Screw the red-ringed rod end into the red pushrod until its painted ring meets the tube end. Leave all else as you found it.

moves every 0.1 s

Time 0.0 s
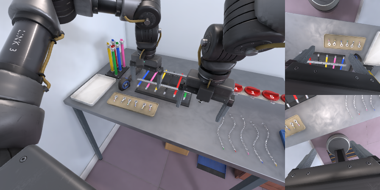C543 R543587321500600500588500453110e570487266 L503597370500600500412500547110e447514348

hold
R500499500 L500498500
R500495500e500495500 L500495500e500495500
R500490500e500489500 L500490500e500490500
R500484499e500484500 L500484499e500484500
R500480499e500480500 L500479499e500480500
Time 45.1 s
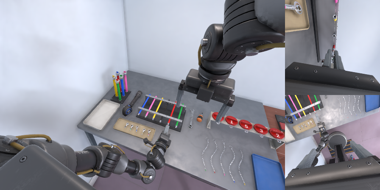C543 R543587321500600500588500453110e569487266 L538683374538508592529404497009e464639306

L499501500524506559500
L499501500526506562500e505491514
L499501500526506561500
L499501500526506561500
L499501500526506562500
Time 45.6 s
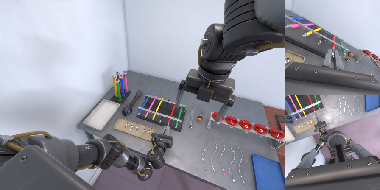C543 R543587321500600500588500453110e569487266 L538683374538509592592483464009e466636312

L499501500526506561500e508490512
L499501500526505561500
L499501500526506561500
L500501500526506561500
L500501500524505557517
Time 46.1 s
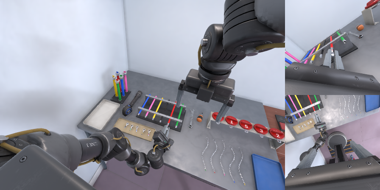C543 R543587321500600500588500453110e569487266 L538683374538508592552580471009e470631317

L499501500516503539500
L499501500507501518500
L500499500e502496505
hold
hold
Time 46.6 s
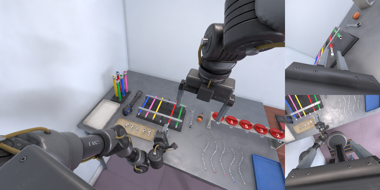C543 R543587321500600500588500453110e570487266 L538683374537509592530593479026e472629320

hold
hold
L501500500490498477500
L501500500481496455500
L500500499475495441500
L499499500475494440500
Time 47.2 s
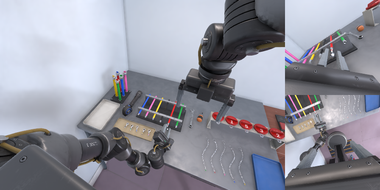C543 R543587321500600500588500453110e570487266 L538683374538509592562571468026e469632317

L500499500475494439500
L500500500475494440500e495508489
L500501499474494439500
L500500499475495440500
L500500499475494440500
